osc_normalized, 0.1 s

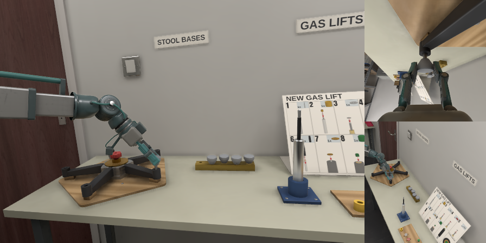R 222 -697 96, -11 -58 -81, 98 -18 -1, 37. Base. Camera -498 -563 343, 93 -32 -17, -33 -94 -7

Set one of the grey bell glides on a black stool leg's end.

[0.001, 0.000, -0.035, 0.000, 0.000, 0.000, 0.43, 0.000, 0.000, 0.000]
